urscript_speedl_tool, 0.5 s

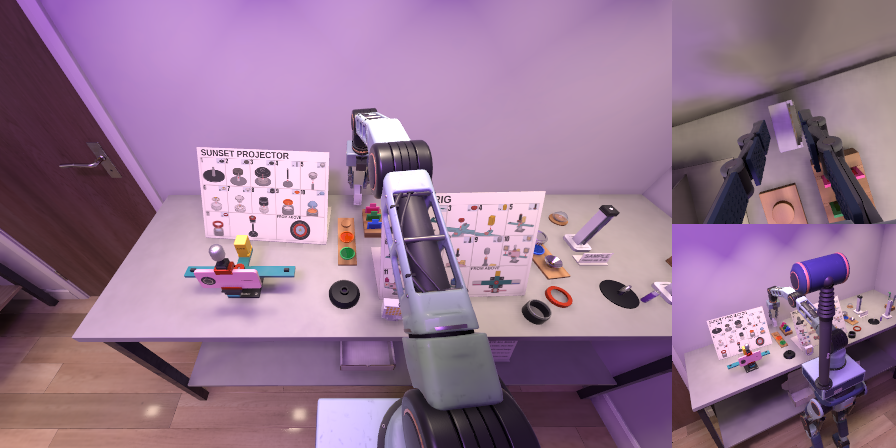R 83 596 795, 2 96 28, 100 0 -5, 37. Base. Head 0 46. Camera 695, 0 72 70, 100 0 0

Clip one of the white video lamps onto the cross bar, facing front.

speedl(in_tool([-0.024, -0.007, 0.066, 0.02, -0.02, -0.01]), a=5)
rq_move(187)
set_base([0.000, 0.000, 0.000])
set_head([0.00, 0.00])
